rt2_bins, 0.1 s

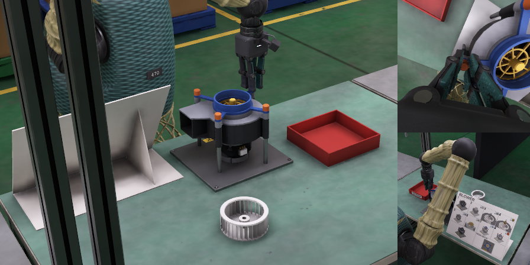R 596 55 200, 0 0 -100, 0 -100 0, 14. Base. Camera 1816 -1129 987, -68 55 -49, 65 76 -4

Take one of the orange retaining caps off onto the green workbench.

0 128 130 135 128 128 128 237 128 128 128
